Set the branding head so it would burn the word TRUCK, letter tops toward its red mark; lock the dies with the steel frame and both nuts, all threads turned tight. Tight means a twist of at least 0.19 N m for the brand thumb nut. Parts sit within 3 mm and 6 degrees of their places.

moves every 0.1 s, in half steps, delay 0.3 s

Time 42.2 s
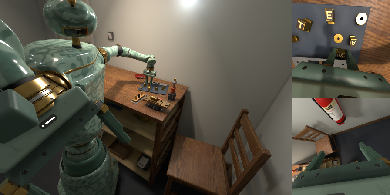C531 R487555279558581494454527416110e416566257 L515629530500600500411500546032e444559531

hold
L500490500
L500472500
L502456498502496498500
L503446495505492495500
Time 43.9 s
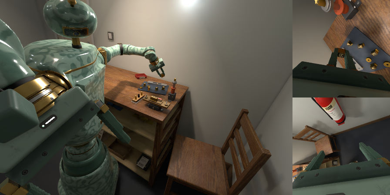C531 R487555279558581494454527416110e416566256 L544591497559578521422562493022e456556528

L442540391454464525500
L441546385455462542500
L450546381461460553500
L455544378472460556500
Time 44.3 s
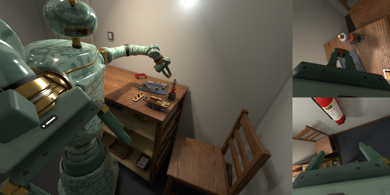C531 R488555279558581494454527416110e416566256 L545590476556582511430554454022e468557522

L459544384482462553500
L465544397491466545500
L476544429498474531500
L484546462500482518500
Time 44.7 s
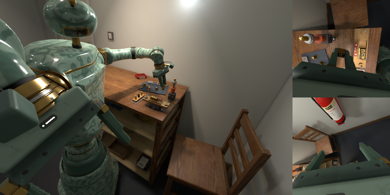C531 R488555279558581494454527416110e416566256 L535600451521598500435514425022e486560508

L494542489499490506500
L498532498
L498520500500500500500
hold
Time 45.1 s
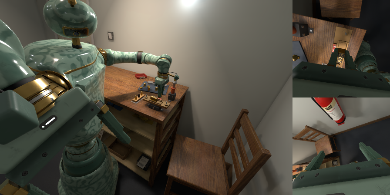C531 R488555279558581494454527416110e416566256 L530610438500600500448500415022e493565499

hold
hold
hold
hold
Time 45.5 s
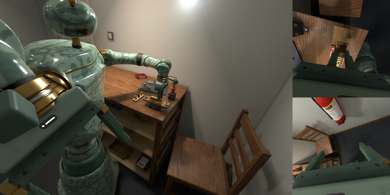C531 R487555279558581494454527416110e416566256 L530614438500600500448500414022e492566499

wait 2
L495502503
L491506504
L493508504
L494508501
L496510501
L498510500
